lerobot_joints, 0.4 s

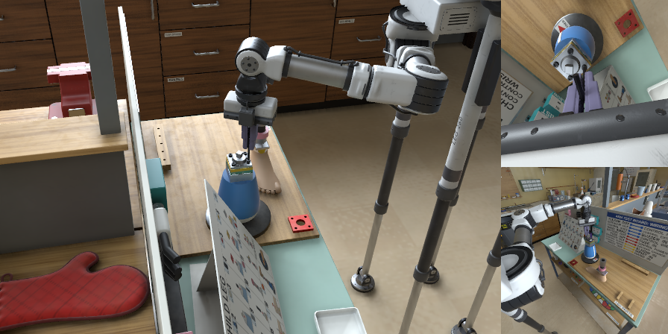R joints -73 104 82 95 -105 -96 93, 718 206 1063, 0 -1 -100, -89 46 -1, 4. Torso joints 667. Base. Camera 989 1281 1865, -20 -76 -62, -97 23 3
{"j1.pos": -72.5, "j2.pos": 103.6, "j3.pos": 82.1, "j4.pos": 94.8, "j5.pos": -104.7, "j6.pos": -96.0, "j7.pos": 93.3, "grip.pos": 4, "t1.pos": 666.8, "forward.pos": 0.0, "left.pos": 0.0, "turn_left.pos": 0.0}

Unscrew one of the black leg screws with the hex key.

{"j1.pos": -73.1, "j2.pos": 108.0, "j3.pos": 86.2, "j4.pos": 94.7, "j5.pos": -108.6, "j6.pos": -91.6, "j7.pos": 37.9, "grip.pos": 0, "t1.pos": 666.5, "forward.pos": -0.1, "left.pos": 0.1, "turn_left.pos": 0.0}
